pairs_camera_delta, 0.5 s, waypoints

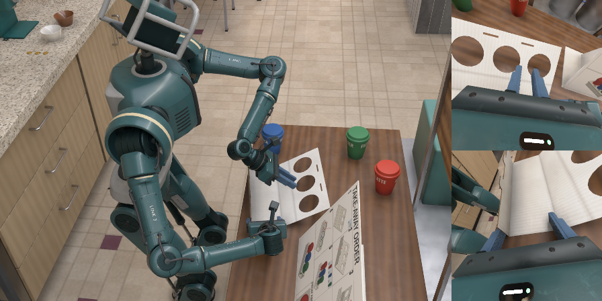R 121 224 1650, -3 -14 99, 100 -6 2, 86. L 211 99 1657, 81 49 31, -5 59 -80, 21. Base. Camera 1250, -6 -77 -64

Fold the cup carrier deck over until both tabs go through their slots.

R: position x=-1 y=+10 z=+7 rotation rx=-1.7 ry=-0.8 rz=+1.3 grip=-1 | L: position x=+62 y=-3 z=-6 rotation rx=-5.9 ry=-9.3 rz=+18.7 grip=-10 | base forward=+0 left=+0 turn_left=+0.0
